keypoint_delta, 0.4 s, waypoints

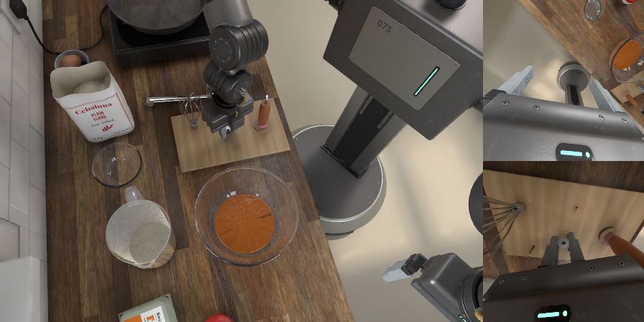R -5 762 424, 0 100 0, 83 0 56, 20. L 274 509 13, 0 100 0, -70 0 72, 110. Base. Camera 800, 4 91 41, 100 -4 0

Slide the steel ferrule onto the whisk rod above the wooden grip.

R521424510516500511483500489 L501500501 B500500500
